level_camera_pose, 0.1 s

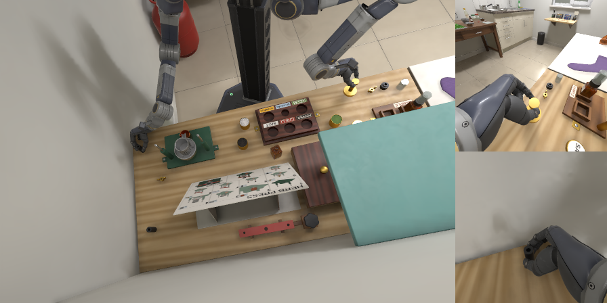R -561 971 360, -24 72 -66, -94 0 34, 14, tips 15 30 124, 23 58 125, 7 60 125, -10 40 61, -21 40 55. L 367 880 561, 54 79 -30, -48 0 -88, 11, tips 16 -28 124, 16 -62 126, 6 -44 63, -10 -43 56, -22 -42 51. Base. Camera 999, -15 94 31, 99 16 0
R360743340476572434406500534014t500500500i500500500m500500500r500500500l500500500 L592720390554579470452500412011t500500500i500500500m500500500r500500500l500500500 B500500500

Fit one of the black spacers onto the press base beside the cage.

R360743340476572434406500534000t501515496i499493497m499491496r500500497l500500498 L592720390554579470452500412000t505478493i503521491r499500500
